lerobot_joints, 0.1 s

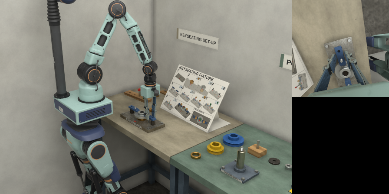R joints 4 24 -31 137 30 25 -151, 306 -171 75, 1 0 -100, -100 -1 -1, 34. Torso joints 426. Base. Camera -878 -1655 988, 56 73 -39, 79 -62 -1
{"j1.pos": 3.9, "j2.pos": 23.6, "j3.pos": -31.0, "j4.pos": 137.2, "j5.pos": 30.3, "j6.pos": 25.0, "j7.pos": -151.1, "grip.pos": 24, "t1.pos": 426.1, "forward.pos": 0.0, "left.pos": 0.0, "turn_left.pos": 0.0}

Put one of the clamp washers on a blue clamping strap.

{"j1.pos": 2.0, "j2.pos": 22.2, "j3.pos": -32.7, "j4.pos": 137.0, "j5.pos": 28.3, "j6.pos": 26.5, "j7.pos": -149.0, "grip.pos": 30, "t1.pos": 426.2, "forward.pos": 0.0, "left.pos": 0.0, "turn_left.pos": 0.0}
